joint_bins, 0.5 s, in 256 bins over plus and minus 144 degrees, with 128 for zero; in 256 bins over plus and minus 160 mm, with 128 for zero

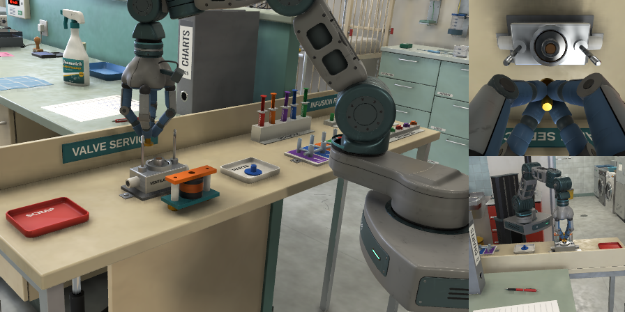R joints 45 -33 30 77 0 74 -12, 612 -210 121, 0 0 -100, 100 1 0, 7, tips 0 -12 157, 13 0 157, 0 14 158, -13 0 158. Torso joints 589. Base. Camera 437 852 439, -1 -94 -33, -100 -1 6

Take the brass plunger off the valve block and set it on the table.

129 129 138 123 128 122 126 0 128 129 128 127 128 128 128 127 128 130 128 127 127 128 128 128
